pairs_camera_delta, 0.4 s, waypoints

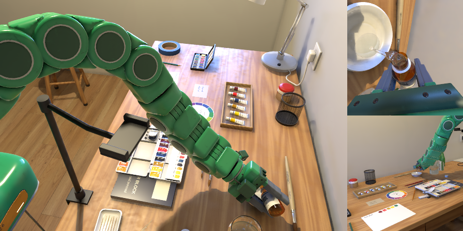R 266 231 728, 78 62 -4, 56 -73 -39, 43. Camera 725, 1 -74 -67

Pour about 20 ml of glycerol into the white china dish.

position x=+1 y=+0 z=+0 rotation rx=-1.1 ry=-0.7 rz=+0.0 grip=-8
